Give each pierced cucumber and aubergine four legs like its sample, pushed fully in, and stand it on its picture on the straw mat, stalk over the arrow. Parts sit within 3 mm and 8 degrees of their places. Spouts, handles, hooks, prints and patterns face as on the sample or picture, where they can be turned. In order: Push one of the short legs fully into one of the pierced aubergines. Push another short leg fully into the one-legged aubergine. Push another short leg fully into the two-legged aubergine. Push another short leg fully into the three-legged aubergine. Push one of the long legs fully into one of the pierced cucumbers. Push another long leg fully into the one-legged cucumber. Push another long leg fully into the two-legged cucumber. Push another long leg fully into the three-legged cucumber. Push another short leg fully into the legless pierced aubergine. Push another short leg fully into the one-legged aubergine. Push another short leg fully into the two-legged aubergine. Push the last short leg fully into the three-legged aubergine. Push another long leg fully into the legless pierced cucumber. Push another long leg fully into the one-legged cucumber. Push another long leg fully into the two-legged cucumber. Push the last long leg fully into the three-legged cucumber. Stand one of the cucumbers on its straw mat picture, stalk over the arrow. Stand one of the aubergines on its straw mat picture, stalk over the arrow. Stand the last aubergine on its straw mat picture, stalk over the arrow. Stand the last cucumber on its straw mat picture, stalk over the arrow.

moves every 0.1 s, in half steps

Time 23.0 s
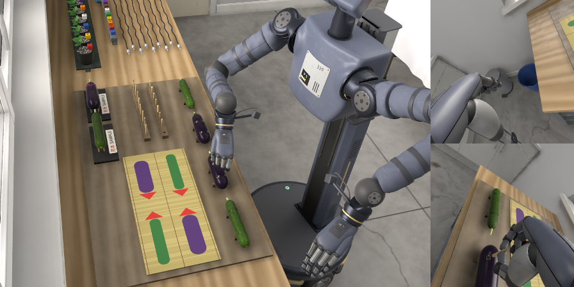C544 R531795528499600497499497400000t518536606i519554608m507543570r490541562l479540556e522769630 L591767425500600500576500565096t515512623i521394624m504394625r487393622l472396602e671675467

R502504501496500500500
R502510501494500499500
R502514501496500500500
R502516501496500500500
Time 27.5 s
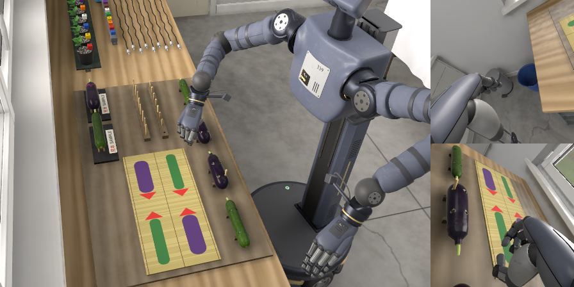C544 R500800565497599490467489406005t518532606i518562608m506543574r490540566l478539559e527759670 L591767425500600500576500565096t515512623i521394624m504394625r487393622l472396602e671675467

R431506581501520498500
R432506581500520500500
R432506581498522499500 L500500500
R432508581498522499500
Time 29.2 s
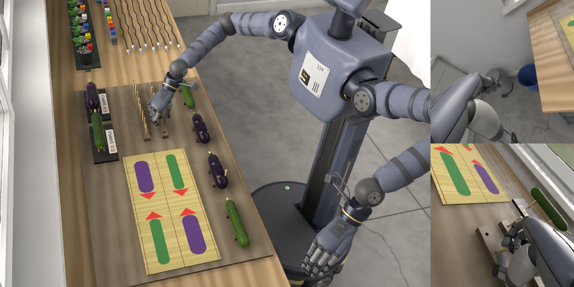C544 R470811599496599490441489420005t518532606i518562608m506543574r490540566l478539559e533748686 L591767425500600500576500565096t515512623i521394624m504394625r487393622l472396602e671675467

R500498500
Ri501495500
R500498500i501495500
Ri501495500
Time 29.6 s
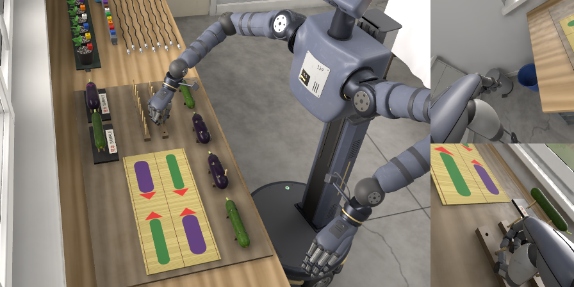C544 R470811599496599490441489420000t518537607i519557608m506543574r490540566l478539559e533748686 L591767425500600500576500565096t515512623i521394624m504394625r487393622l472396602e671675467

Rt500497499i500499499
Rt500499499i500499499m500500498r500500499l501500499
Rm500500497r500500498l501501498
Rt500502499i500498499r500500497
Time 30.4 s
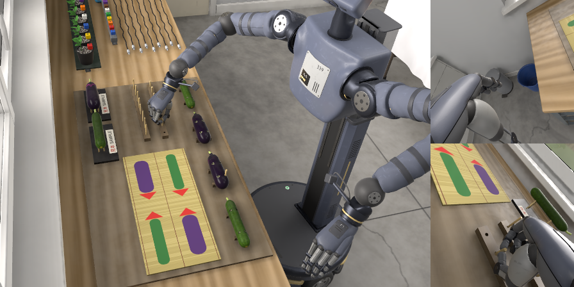C544 R470811599496599490441489420000t517535606i519554607m506543570r490540562l479540556e533748686 L591767425500600500576500565096t515512623i521394624m504394625r487393622l472396602e671675467

R500494500
R500486500
R503474499
R507462499500498500500
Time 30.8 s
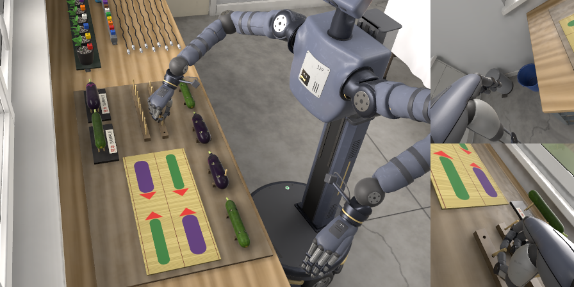C544 R471807599495599490441489420000t517535606i519554607m506543570r490540562l479540556e533746686 L591767425500600500576500565096t515512623i521394624m504394625r487393622l472396602e671675467

R518452490500492500500
R530448478500488500500
R540458459502486501500
R551472442503482499500
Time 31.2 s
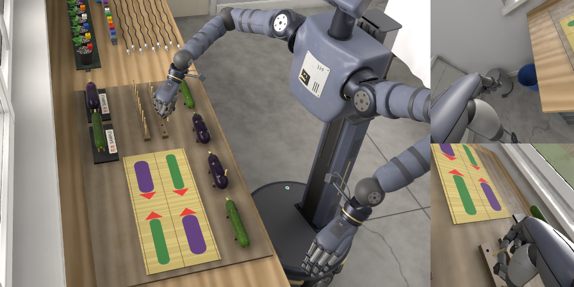C544 R478797593496599490448490415000t517535606i519554607m506543570r490540562l479540556e532743687 L591767425500600500576500565096t515512623i521394624m504394625r487393622l472396602e671675467

R555484426503480499500
R557492418500482500500
R560496415500482500500
R560496415502482501500
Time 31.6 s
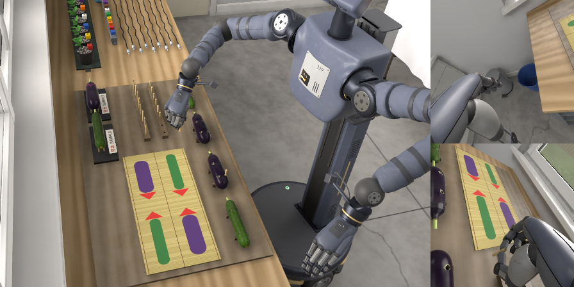C544 R491796575497600491461490408000t517535606i519554607m506543570r490540562l479540556e528751679 L591767425500600500576500565096t515512623i521394624m504394625r487393622l472396602e671675467

R559494417502482501500
R559496417503482499500
R560496415500482500500
R560496415500482500500
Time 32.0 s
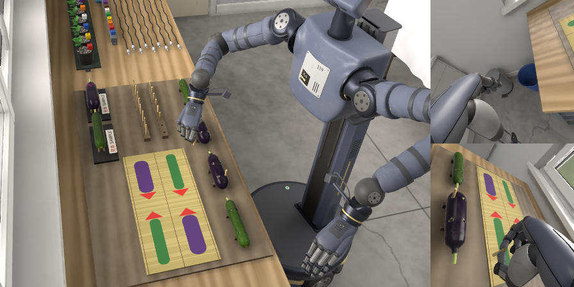C544 R502795559498600492472491404000t517535606i519554607m506543570r490540562l479540556e524759664 L591767425500600500576500565096t515512623i521394624m504394625r487393622l472396602e671675467

R559496417502482501500
R557496418502482501500
R559498423502482501500
R558500434502482501500
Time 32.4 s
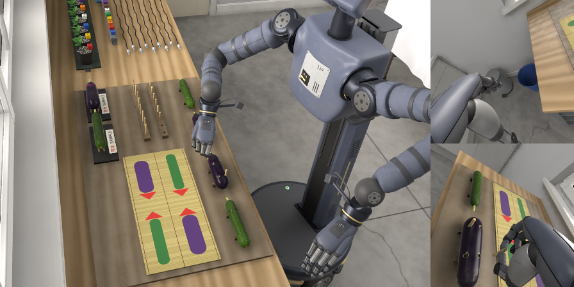C544 R517794540499600493487493401000t517535606i519554607m506543570r490540562l479540556e521765647 L591767425500600500576500565096t515512623i521394624m504394625r487393622l472396602e671675467

R555504450500482500500
R553508465500484500500
R540508479500488500500
R525506487500492500500
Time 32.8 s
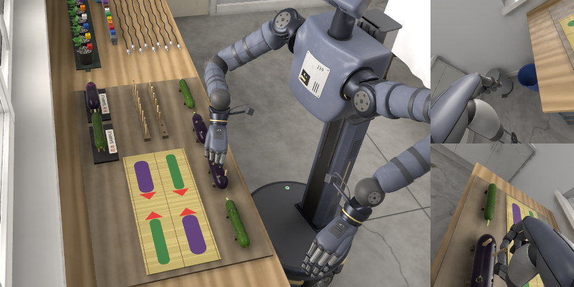C544 R527796533499600494498494400000t517535606i519554607m506543570r490540562l479540556e521768638 L591767425500600500576500565096t515512623i521394624m504394625r487393622l472396602e671675467

R511502496
hold
R500500500
hold
hold
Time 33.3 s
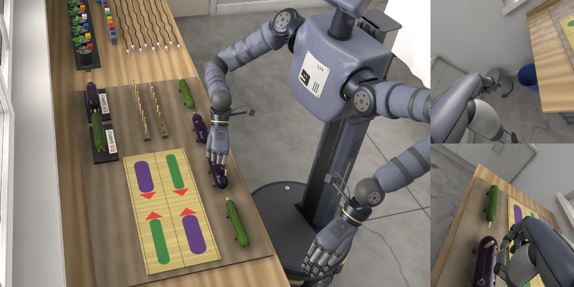C544 R528796533499600494499494400000t517535606i519554607m506543570r490540562l479540556e521768637 L591767425500600500576500565096t515512623i521394624m504394625r487393622l472396602e671675467

R498500495
R494500489502500501500
R491500481
R492502474501500503500
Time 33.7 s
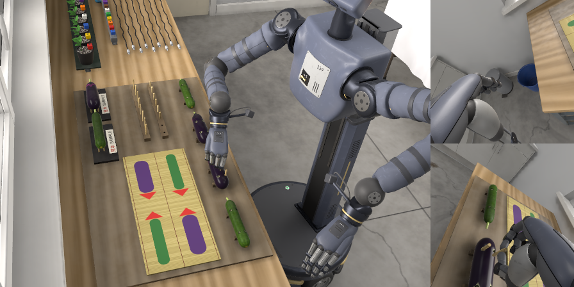C544 R526796529499600495499495400000t517535606i519554607m506543570r490540562l479540556e521768634 L591767425500600500576500565096t515512623i521394624m504394625r487393622l472396602e671675467

R493504477501500503500
R494504484501500503500t500502499i500499500
R495506491
R497508497
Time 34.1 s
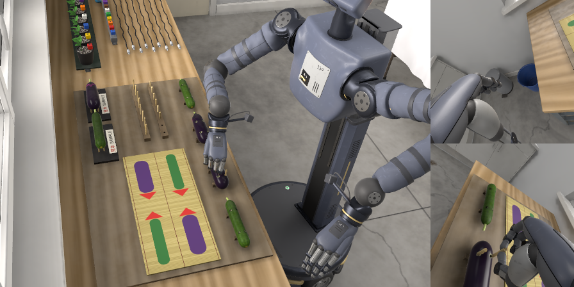C544 R525797526497600495499495400000t517536606i519554608m506543570r490540562l479540556e521768630 L591767425500600500576500565096t515512623i521394624m504394625r487393622l472396602e671675467

R499512502
R499512502
R500510500
R500508500
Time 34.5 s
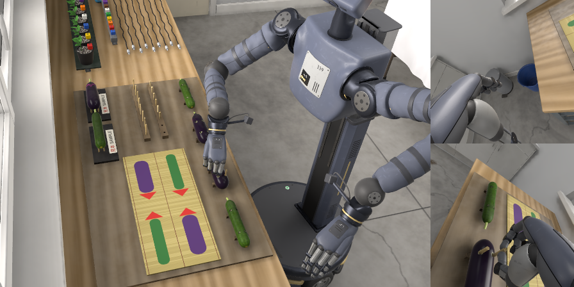C544 R525799526497600495499495400000t517536606i519554608m506543570r490540562l479540556e522769631 L591767425500600500576500565096t515512623i521394624m504394625r487393622l472396602e671675467

hold
hold
hold
Rt501507497i501494497
Rt502515492i503487492m500500499r500501499l500500499
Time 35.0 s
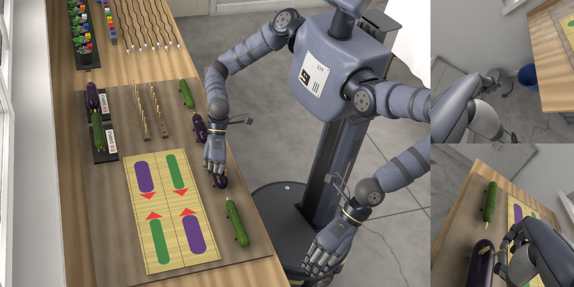C544 R525800526497600495499495400000t517536606i519554608m506543570r490540562l479540556e522769631 L591767425500600500576500565096t515512623i521394624m504394625r487393622l472396602e671675467

R500504500t503522486i505481485m500500497r500501497l500501498
R500508500t503520487i505481486
R502510501t502516490i503484489m500500497r500501497l501501498
R501512503t502512494i503488493m500500497r500501497l500501498
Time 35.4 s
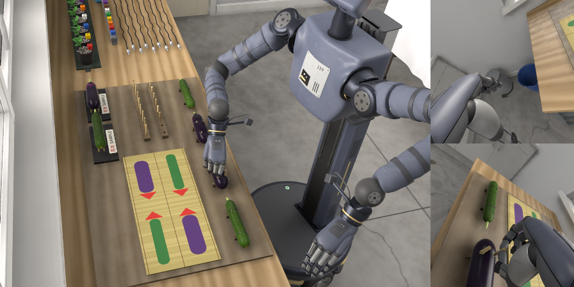C544 R525801526497600495499495400000t517537606i519554608m506543567r490541559l478541554e522769631 L591767425500600500576500565096t515512623i521394624m504394625r487393622l472396602e671675467

R499512502t501510495i502490494m500500497
R499514502t502512493i503487492r500501497l500501498
R501514503t502515491i503485490m500501498
R501516503t503517490i504483489
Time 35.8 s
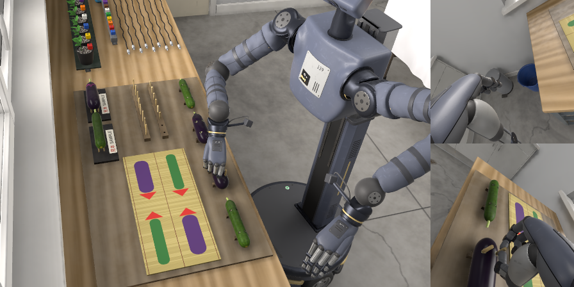C544 R525802526497600495499495400000t517537605i519554608m506543564r490543556l478542552e523770631 L591767425500600500576500565096t515512623i521394624m504394625r487393622l472396602e671675467

R501516503t503519488i504482487m500501499
R501518503t504521487i505480485
R501518503t504521486i505479484
R503514503
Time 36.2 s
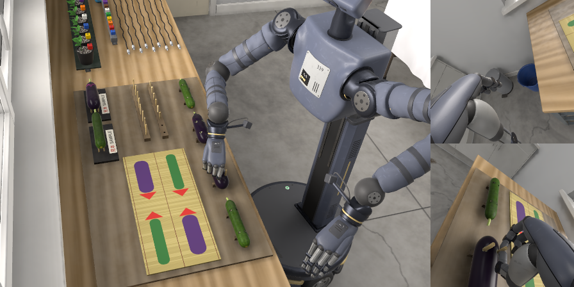C544 R524805526497600495499495400000t516538605i519553608m506545563r490543556l478542551e523771632 L591767425500600500576500565096t515512623i521394624m504394625r487393622l472396602e671675467

R505510502t505522485i505479483
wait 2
R504508502t502512494i502488493
R504504502t500499500i500499500
R502502501t500498500i500501500
R502498501500500500500t500497500i500503500
